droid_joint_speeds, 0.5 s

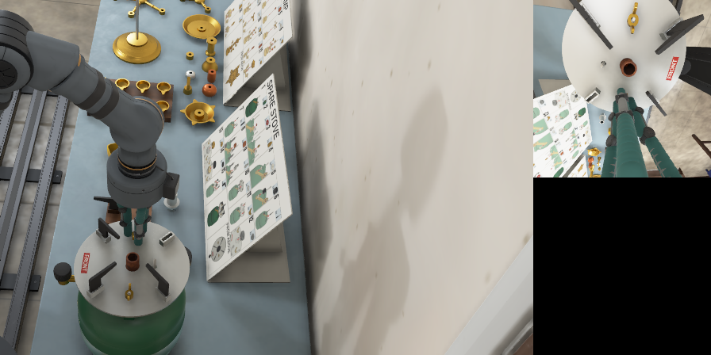R joints 12 -20 15 121 -13 51 36, 506 6 275, 0 1 -100, -67 -74 0, 16. Torso joints 830. Camera 568 -783 1391, 13 64 -76, 99 -3 15

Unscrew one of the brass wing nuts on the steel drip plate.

[0.25, -0.38, 0.04, -0.07, 0.00, 0.02, -2.05, 0.93, 0.000]
